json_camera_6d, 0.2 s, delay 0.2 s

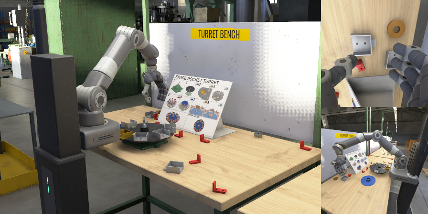R -30 -49 2301, 11 96 27, 80 -25 54, 66, tips 0 -46 176, 30 43 178, 0 44 178, -30 43 178. Base. Camera 1450, -3 -97 -23
{"arm": {"position": [-0.030, -0.049, 2.301], "rotation": [-0.584, -0.163, 0.795, 0.804, -0.245, 0.541], "gripper": 0.066, "thumb": [0.000, -0.046, 0.176], "index": [0.030, 0.043, 0.178], "middle": [0.000, 0.044, 0.178], "ring": [-0.030, 0.043, 0.178]}, "base": [0.000, 0.000, 0.000]}

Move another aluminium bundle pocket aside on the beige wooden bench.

{"arm": {"position": [0.046, -0.025, 2.322], "rotation": [-0.572, -0.174, 0.801, 0.811, -0.268, 0.521], "gripper": 0.066, "thumb": [0.000, -0.046, 0.176], "index": [0.030, 0.043, 0.178], "middle": [0.000, 0.044, 0.178], "ring": [-0.030, 0.044, 0.179]}, "base": [0.000, 0.000, 0.000]}
